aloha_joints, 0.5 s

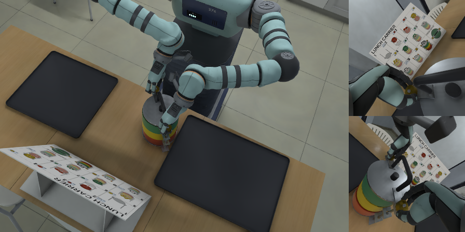R joints 122 47 -88 114 -141 102 -107, 521 -31 182, 0 0 -100, 99 -17 0, 19, tips 13 24 104, 20 57 105, 5 55 105. L joints 113 52 -84 91 94 -74 78, 645 72 185, 0 0 -100, -98 22 0, 19, tips 14 -25 104, 20 -56 105, 5 -58 105. Torso joints 137. Base. Camera 1118 222 1125, -48 -13 -87, -40 91 8
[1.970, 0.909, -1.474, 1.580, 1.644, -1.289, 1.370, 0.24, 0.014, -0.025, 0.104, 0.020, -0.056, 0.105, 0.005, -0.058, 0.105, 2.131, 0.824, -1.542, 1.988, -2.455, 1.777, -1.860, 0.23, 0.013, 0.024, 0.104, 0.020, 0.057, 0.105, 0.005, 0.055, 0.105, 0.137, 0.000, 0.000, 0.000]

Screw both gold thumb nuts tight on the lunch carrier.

[1.831, 0.942, -1.302, 1.485, 1.850, -1.142, 0.609, 0.02, 0.013, -0.051, 0.093, 0.018, -0.042, 0.101, 0.005, -0.046, 0.100, 2.131, 0.824, -1.541, 1.988, -2.454, 1.777, -1.861, 0.05, 0.016, 0.053, 0.091, 0.017, 0.039, 0.099, 0.004, 0.041, 0.099, 0.137, 0.000, 0.000, 0.000]
